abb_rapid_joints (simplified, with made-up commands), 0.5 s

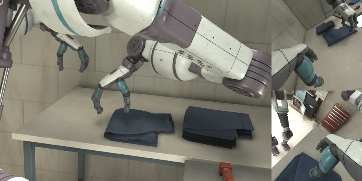R joints 71 41 -76 114 85 -69 -46, 488 -21 97, 3 -10 -99, -36 93 -10, 81, tips 22 7 153, 30 109 154, 6 108 154. L joints 64 59 -50 95 93 -64 -39, 689 321 176, 0 1 -100, -46 89 1, 75, tips 21 -10 153, 30 -105 155, 6 -105 154. Torso joints 528. Base. Camera -534 -584 500, 87 40 -27, 43 -90 6
T_ROB_R: MoveAbsJ [71.5,41.4,-76.0,114.4,85.2,-68.9,-45.6], v10, fine, tool0;
T_ROB_R: g_MoveTo 81.3;
T_ROB_R: Set_thumb [21.5,6.8,153.0];
T_ROB_R: Set_index [29.8,108.6,154.4];
T_ROB_R: Set_middle [6.0,108.5,154.4];
T_ROB_L: MoveAbsJ [64.2,59.5,-50.4,95.3,92.6,-64.5,-39.0], v10, fine, tool0;
T_ROB_L: g_MoveTo 74.7;
T_ROB_L: Set_thumb [21.3,-10.1,153.0];
T_ROB_L: Set_index [29.6,-105.3,155.0];
T_ROB_L: Set_middle [6.2,-105.1,154.1];
Set_torso [528.3];
Set_base [0.0,0.0,0.0];

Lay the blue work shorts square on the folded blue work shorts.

T_ROB_R: MoveAbsJ [71.7,33.7,-77.7,114.4,82.2,-70.5,-42.6], v80, fine, tool0;
T_ROB_R: g_MoveTo 80.9;
T_ROB_R: Set_thumb [21.4,7.1,153.0];
T_ROB_R: Set_index [29.5,108.7,154.2];
T_ROB_R: Set_middle [5.9,108.4,154.4];
T_ROB_L: MoveAbsJ [64.1,59.6,-50.4,95.5,92.6,-64.4,-39.0], v200, fine, tool0;
T_ROB_L: g_MoveTo 74.5;
T_ROB_L: Set_thumb [21.7,-10.0,153.0];
T_ROB_L: Set_index [29.6,-106.0,155.2];
Set_base [23.2,-27.1,-4.7];
